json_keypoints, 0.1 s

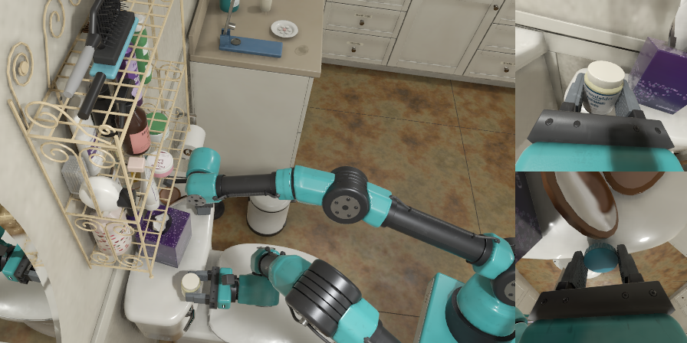R 851 -120 351, 2 0 -100, 50 -86 1, 49. L 747 136 382, 92 40 0, 40 -92 0, 47. Camera 471 542 1560, 19 -56 -81, -91 -42 8
{"right": {"points": [848.4, -119.4, 471.1, 833.6, -89.9, 350.6, 868.5, -149.7, 351.6]}, "left": {"points": [637.3, 88.2, 382.1, 760.8, 105.2, 381.9, 734.0, 166.8, 382.0]}}

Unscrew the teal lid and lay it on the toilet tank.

{"right": {"points": [859.8, -112.9, 458.1, 847.9, -85.6, 337.9, 876.7, -139.1, 338.3]}, "left": {"points": [647.9, 91.9, 375.1, 769.4, 113.2, 374.9, 746.7, 165.8, 375.0]}}
